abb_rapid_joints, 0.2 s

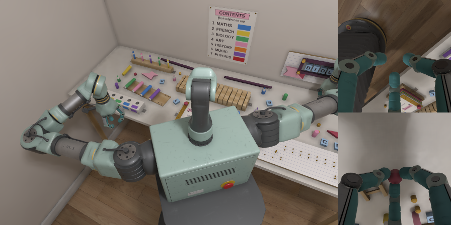R joints 64 86 -82 52 -107 89 -61, 298 -759 62, -1 0 -100, -100 0 1, 16, tips 0 -16 146, 15 8 146, -14 8 146. L joints 83 64 -68 129 -130 131 48, 368 301 216, 0 0 -100, 85 52 0, 29, tips 0 23 147, 19 -11 147, -20 -11 147. Torso joints 365. Base. Camera -301 105 996, 64 -6 -77, -22 -97 -10
T_ROB_R: MoveAbsJ [63.8,85.6,-81.8,51.9,-106.8,89.4,-61.3], vmax, fine, tool0;
T_ROB_R: g_MoveTo 16.2;
T_ROB_R: Set_thumb [0.0,-15.7,146.1];
T_ROB_R: Set_index [14.8,8.1,145.8];
T_ROB_R: Set_middle [-13.6,8.0,146.1];
T_ROB_L: MoveAbsJ [83.5,64.2,-67.9,128.6,-129.7,131.1,48.4], vmax, fine, tool0;
T_ROB_L: g_MoveTo 29.4;
T_ROB_L: Set_thumb [0.0,22.9,146.8];
T_ROB_L: Set_index [19.5,-11.1,146.8];
T_ROB_L: Set_middle [-19.7,-11.4,146.8];
Set_torso [365.4];
Set_base [0.0,0.0,0.0];

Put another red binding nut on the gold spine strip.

T_ROB_R: MoveAbsJ [71.6,88.1,-77.6,55.0,-119.3,102.7,-65.2], vmax, fine, tool0;
T_ROB_R: g_MoveTo 1.2;
T_ROB_R: Set_thumb [0.0,-3.7,140.0];
T_ROB_R: Set_index [-0.2,-0.6,136.9];
T_ROB_R: Set_middle [2.4,-1.3,136.8];
T_ROB_L: MoveAbsJ [83.5,64.2,-68.0,128.5,-129.7,131.2,48.3], vmax, fine, tool0;
T_ROB_L: g_MoveTo 29.8;
T_ROB_L: Set_thumb [0.0,22.8,146.8];
T_ROB_L: Set_index [19.8,-11.2,146.9];
T_ROB_L: Set_middle [-20.0,-11.5,146.9];
Set_base [-0.1,-0.1,0.0];
